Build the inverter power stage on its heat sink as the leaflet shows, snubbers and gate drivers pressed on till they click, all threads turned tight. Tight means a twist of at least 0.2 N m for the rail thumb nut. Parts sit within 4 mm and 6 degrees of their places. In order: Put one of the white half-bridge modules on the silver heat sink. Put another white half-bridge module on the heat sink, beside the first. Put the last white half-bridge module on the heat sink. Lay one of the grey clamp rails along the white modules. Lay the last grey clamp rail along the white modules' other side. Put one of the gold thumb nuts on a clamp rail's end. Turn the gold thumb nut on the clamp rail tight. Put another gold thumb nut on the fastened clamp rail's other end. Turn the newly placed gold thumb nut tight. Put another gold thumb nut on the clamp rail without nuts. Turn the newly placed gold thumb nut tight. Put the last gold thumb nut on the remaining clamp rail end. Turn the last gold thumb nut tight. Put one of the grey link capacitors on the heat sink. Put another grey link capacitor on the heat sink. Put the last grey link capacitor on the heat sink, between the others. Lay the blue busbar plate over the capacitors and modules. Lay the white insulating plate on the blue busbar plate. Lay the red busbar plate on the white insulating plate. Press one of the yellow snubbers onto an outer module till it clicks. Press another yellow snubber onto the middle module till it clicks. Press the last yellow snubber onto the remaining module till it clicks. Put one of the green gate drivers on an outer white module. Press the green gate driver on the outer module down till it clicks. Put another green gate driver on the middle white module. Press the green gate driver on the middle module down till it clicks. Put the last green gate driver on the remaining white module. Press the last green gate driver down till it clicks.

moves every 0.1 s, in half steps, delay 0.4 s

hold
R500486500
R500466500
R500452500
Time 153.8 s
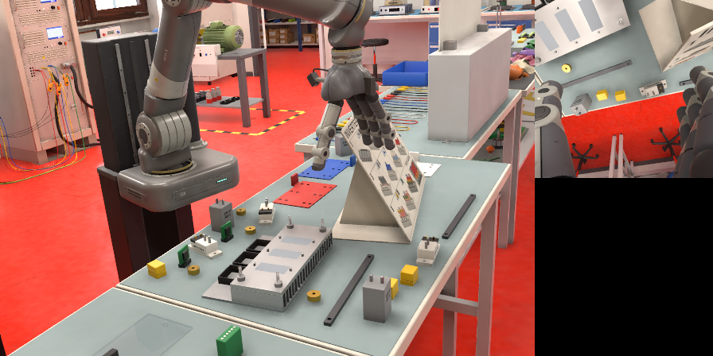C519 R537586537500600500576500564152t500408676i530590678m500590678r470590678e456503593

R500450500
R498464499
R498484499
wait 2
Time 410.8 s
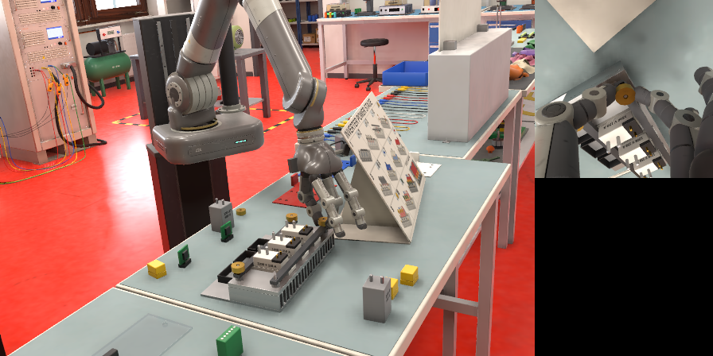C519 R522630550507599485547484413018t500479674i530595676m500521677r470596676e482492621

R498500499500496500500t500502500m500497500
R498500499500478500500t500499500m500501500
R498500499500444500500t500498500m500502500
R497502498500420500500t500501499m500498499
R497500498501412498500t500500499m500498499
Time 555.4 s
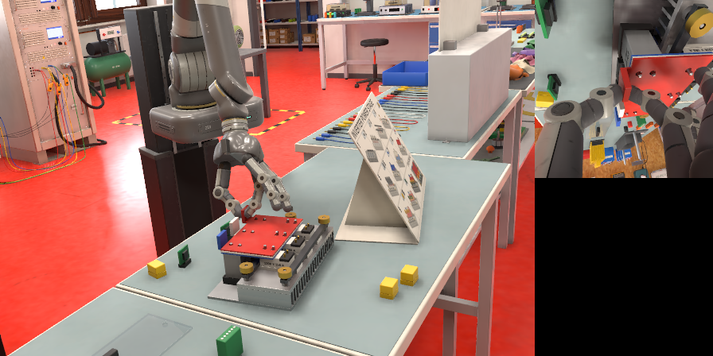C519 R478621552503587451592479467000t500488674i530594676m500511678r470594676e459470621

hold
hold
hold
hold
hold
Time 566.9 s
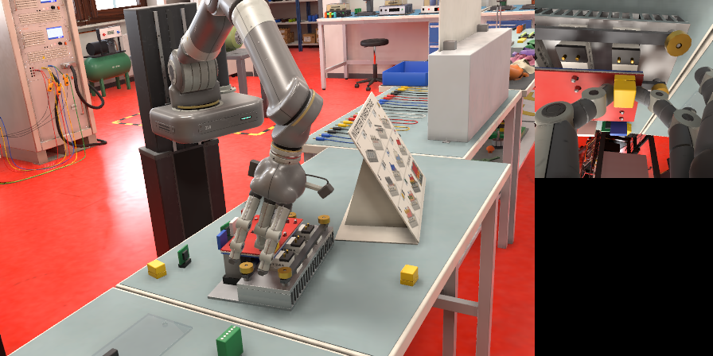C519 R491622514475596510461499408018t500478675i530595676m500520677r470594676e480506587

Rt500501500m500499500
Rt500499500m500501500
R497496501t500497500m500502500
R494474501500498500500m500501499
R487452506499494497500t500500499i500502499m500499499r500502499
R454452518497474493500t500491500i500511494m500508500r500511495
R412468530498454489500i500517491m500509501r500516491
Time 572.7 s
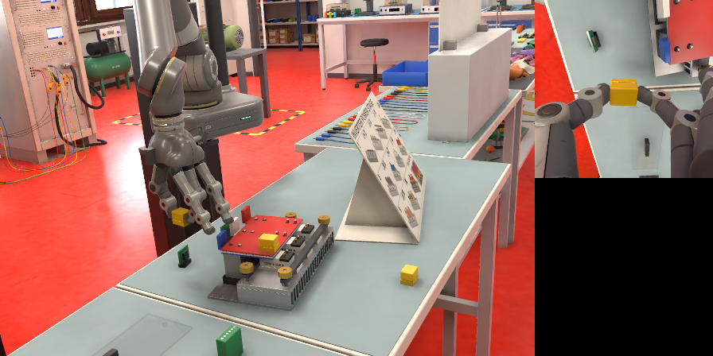C519 R454607524500600499580500440027t500473675i530599675m500523677r470606671e438480603

R617532523498482499500
R593542524498486499500
R560548519500492500500
R531540511501496498500
R509520504499498497500
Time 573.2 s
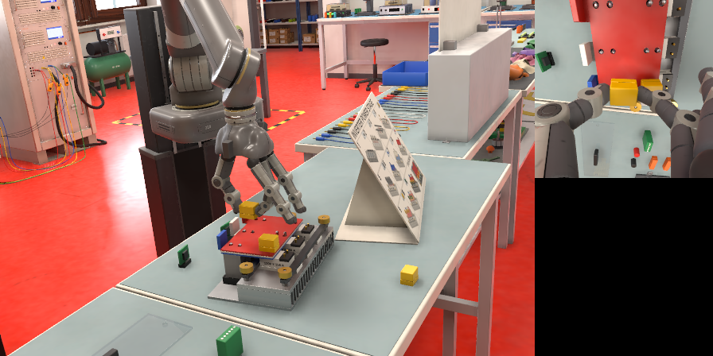C519 R489610526500600500590500456027t500473675i530599675m500523677r470606671e452484598

hold
hold
hold
R500502500
R500504500499500497500
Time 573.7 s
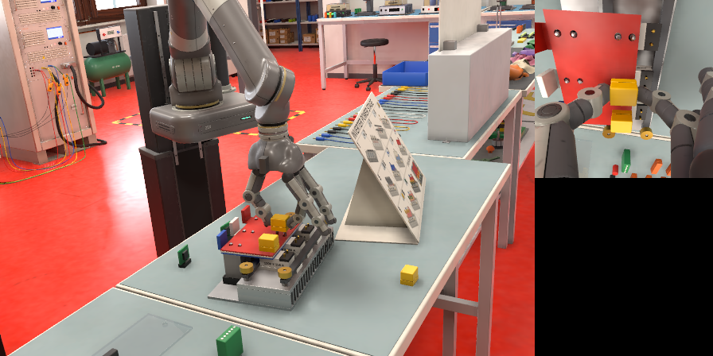C519 R498618529500600500592500460027t500473675i530599675m500523677r470606671e456488594

R498508499
R498508499
R500508500
R502508501
R499508502
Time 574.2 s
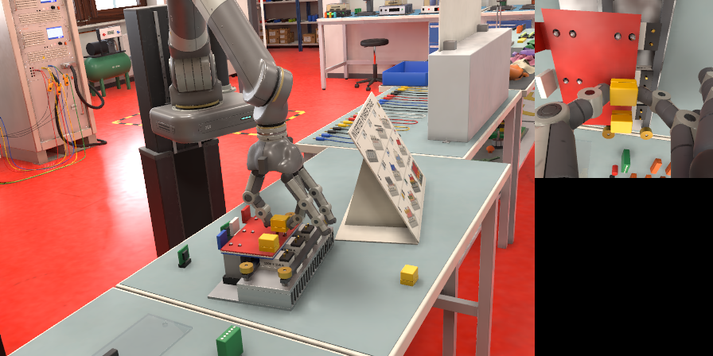C519 R497619528501600500592499460027t500473675i530599675m500523677r470606671e456488594

R500508500
R500508500
hold
hold
R500510500
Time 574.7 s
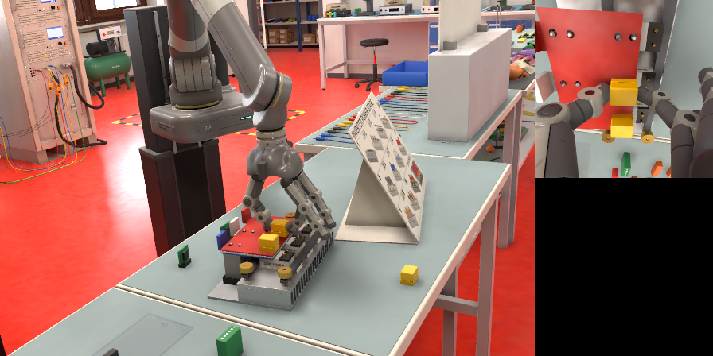C519 R498621528502600500592499460027t500474675i530599675m500523677r470606671e456489593

R500518500e495510489
R499524502
R499530502
R500534500
R500538500
hold
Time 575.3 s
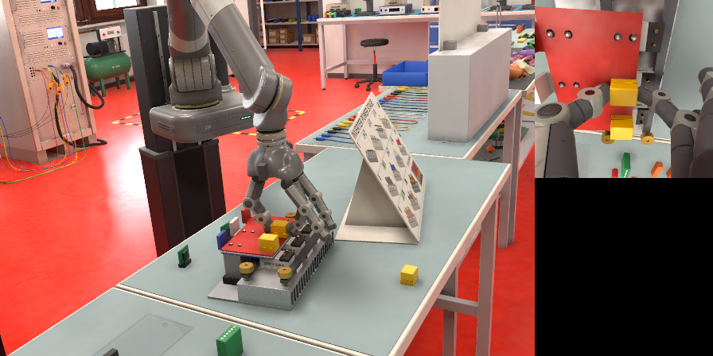C519 R498622528502600499592498460026t500474674i530599675m500523677r470606671e455490592

hold
R500524500
R500512500
R500504500
R500498500
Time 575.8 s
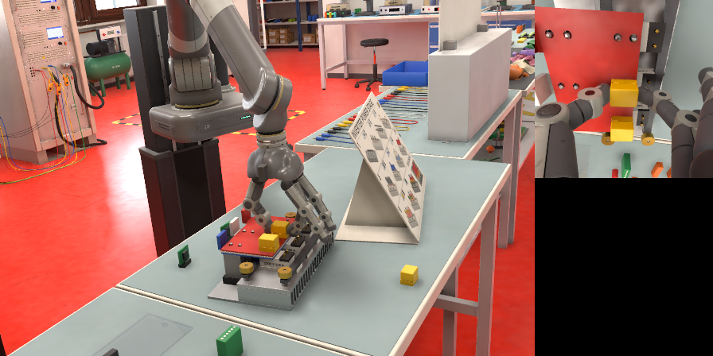C519 R498622528502600499592498460026t500474674i530599675m500524676r470606671e456490592

R500498500
hold
hold
R498500499t500517494m500474490
Rt500501500m500499500
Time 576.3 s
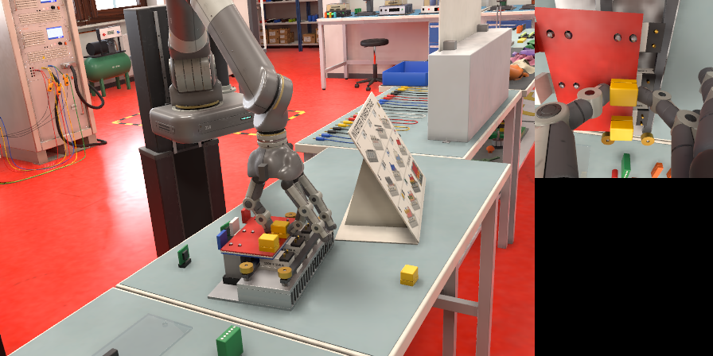C519 R498622528501600500592499460027t500473674i530599675m500523677r470606671e455490593

Rt500498500m500501500
R500496500t500497500m500502500
R500472500500498500500
R508448498500494500500t500500499m500499500
R541438486500474500500t500498500m500502500
R578446473500450500500t500497500i500510494m500504500r500507495
R607476463501432503500t500496501i500515491m500505500r500510493
R618502461501424503500i500515490m500504500r500514489
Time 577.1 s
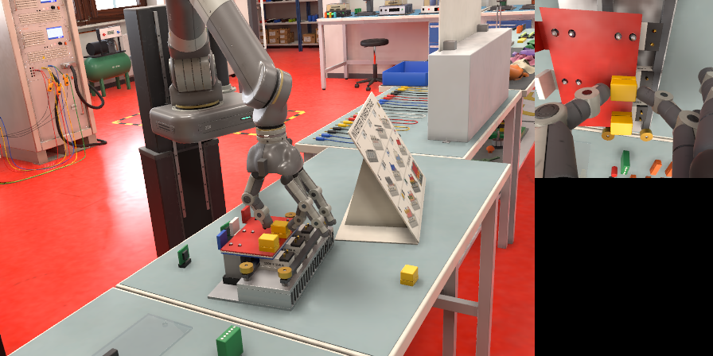C519 R498616528502600500593498462033t500470675i530599675m500527677r470606671e455487595

R621522460500424500500i500511492r500509493
R618534461498424499500t500498501r500505496
R609542463497426501500i500507494r500505496
R606548465497432501500i500505496r500505496
R592554470498442499500i500505496
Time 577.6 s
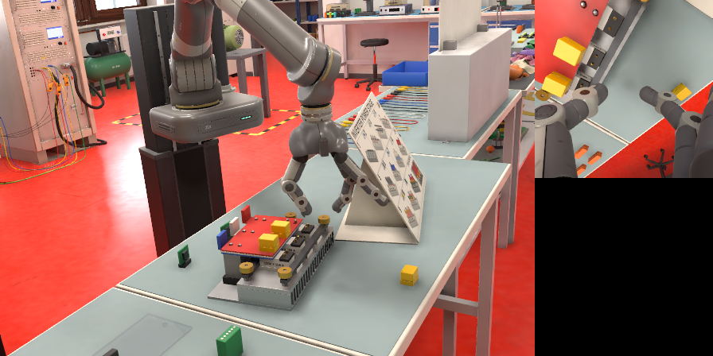C519 R526610519501600501597499524041t500467675i530614666m500532678r470618663e467500586

R574554475498452499500i500505496
R561552478497460498500i500505495
R544556484498472499500i500504496r500501499
R527552489498482499500i500504496
R512530493i500503497
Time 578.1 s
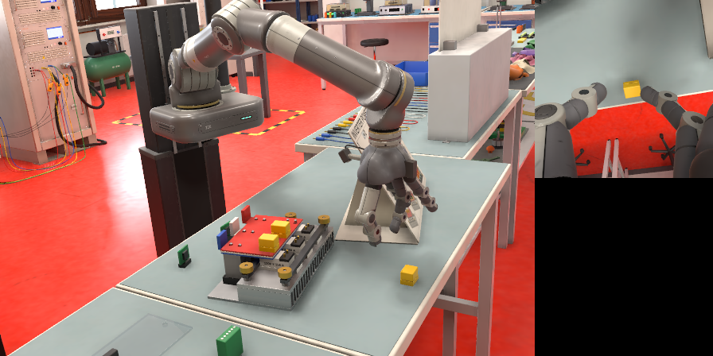C519 R553624510499600501566499575043t500465676i530621661m500532678r470624658e488530579

hold
R500498500
Ri500503497
Ri500503497
Rt500501500i500506495
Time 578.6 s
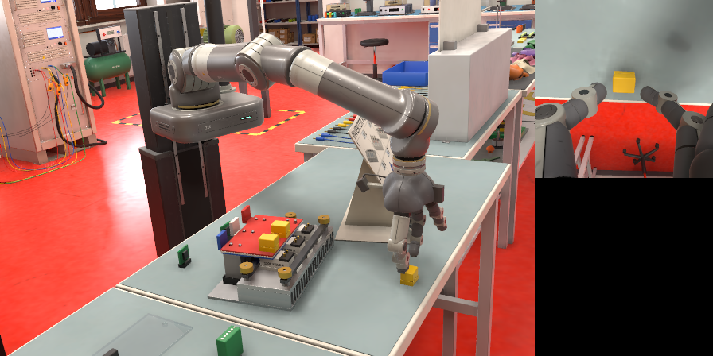C519 R559633507500600501553500585043t500465676i530619662m500532678r470625657e496545580

R501512498t500502500m500497500r500499501
R501532498t500506499i500503497m500492499r500495504
R501542498499498502500t500501500i500503497m500500501r500500499
R501538498t500499500r500501499
R502524501498500499500m500504501
